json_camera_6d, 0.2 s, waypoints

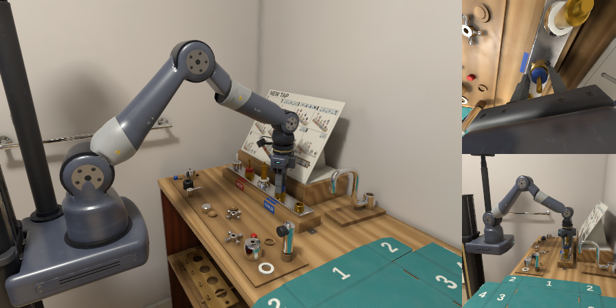R 166 109 959, 0 94 33, 41 -31 86, 41. Base. Camera 510, -1 -94 -34
{"arm": {"position": [0.166, 0.109, 0.959], "rotation": [-0.911, -0.134, 0.390, 0.412, -0.306, 0.858], "gripper": 0.041}, "base": [0.000, 0.000, 0.000]}

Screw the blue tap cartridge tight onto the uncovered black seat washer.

{"arm": {"position": [0.165, 0.110, 0.960], "rotation": [-0.996, 0.032, -0.078, -0.084, -0.331, 0.940], "gripper": 0.041}, "base": [0.000, 0.000, 0.000]}
